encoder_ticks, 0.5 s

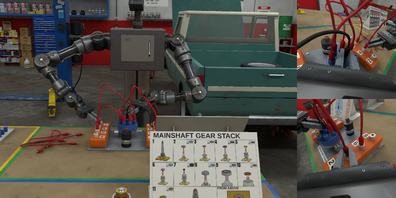R joints 49 64 -105 110 13 5 -127, 438 -233 107, 47 77 -43, 84 -53 -3, 15. L joints 29 24 -88 114 30 -37 -153, 437 -51 144, 66 -68 -32, -72 -70 0, 15. Torso joints 923. Base. Camera 2130 -23 697, -96 5 -26, 4 100 2
2603,2782,850,3302,2195,2106,598,15,2375,2326,1045,3346,2387,1630,303,15,923,0,0,2048

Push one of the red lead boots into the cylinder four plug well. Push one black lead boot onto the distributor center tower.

2595,2766,849,3278,2192,2106,598,0,2376,2321,1042,3320,2370,1636,321,0,923,0,0,2048
